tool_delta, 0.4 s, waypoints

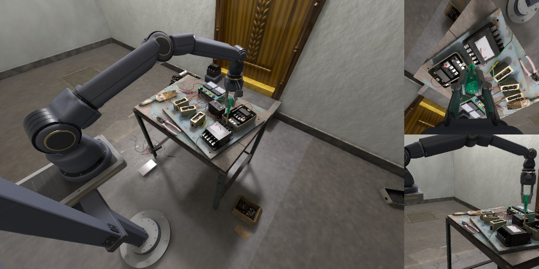R 133 485 591, 0 100 -2, -99 0 -14, 20. Camera 721, 0 77 64, 100 0 0

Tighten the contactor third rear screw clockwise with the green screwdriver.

R500500490500500441481
